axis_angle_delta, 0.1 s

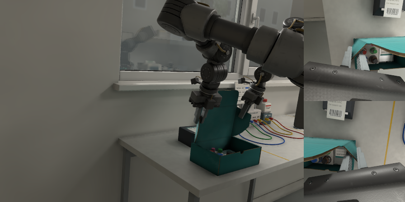R 478 -82 989, 33 8 -94, 24 -97 0, 14. L 487 190 990, 32 -10 -94, -30 -95 0, 15. Base. Camera -233 972 1248, 79 -59 -18, -59 -80 7

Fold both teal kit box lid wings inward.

right position: -0.4 1.1 0.0; rotation: 0.04 0.02 -1.00 15.0; gripper: 1.3
left position: -0.4 -1.0 0.0; rotation: -0.03 0.01 1.00 15.0; gripper: 1.4
base: 0.0 0.0 0.0
